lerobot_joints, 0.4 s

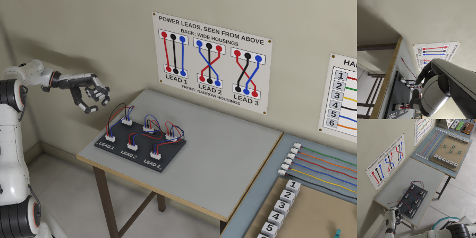R joints -58 41 78 -98 107 32, 556 361 887, 10 -77 -63, 98 -2 18, 5, tips 24 48 154, 26 86 157, 9 61 105, -14 57 94, -30 55 85. Torso joints 380. Base. Camera -66 -1007 2030, 45 62 -64, 78 -62 -6
{"j1.pos": -58.4, "j2.pos": 41.2, "j3.pos": 77.7, "j4.pos": -98.4, "j5.pos": 107.1, "j6.pos": 31.7, "grip.pos": 3, "thumb_x.pos": 23.9, "thumb_y.pos": 47.8, "thumb_z.pos": 154.2, "index_x.pos": 25.6, "index_y.pos": 86.3, "index_z.pos": 156.8, "middle_x.pos": 8.8, "middle_y.pos": 61.5, "middle_z.pos": 105.3, "ring_x.pos": -13.6, "ring_y.pos": 56.6, "ring_z.pos": 93.6, "little_x.pos": -30.4, "little_y.pos": 55.4, "little_z.pos": 84.8, "t1.pos": 379.7, "forward.pos": 0.0, "left.pos": 0.0, "turn_left.pos": 0.0}

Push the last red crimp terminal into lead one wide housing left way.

{"j1.pos": -52.4, "j2.pos": 47.0, "j3.pos": 58.5, "j4.pos": -88.7, "j5.pos": 111.3, "j6.pos": 36.5, "grip.pos": 3, "thumb_x.pos": 23.5, "thumb_y.pos": 47.5, "thumb_z.pos": 154.1, "index_x.pos": 25.3, "index_y.pos": 86.8, "index_z.pos": 156.5, "middle_x.pos": 8.7, "middle_y.pos": 61.9, "middle_z.pos": 105.0, "ring_x.pos": -13.7, "ring_y.pos": 56.7, "ring_z.pos": 93.9, "little_x.pos": -30.0, "little_y.pos": 56.0, "little_z.pos": 84.0, "t1.pos": 379.7, "forward.pos": 0.0, "left.pos": 0.0, "turn_left.pos": 0.0}
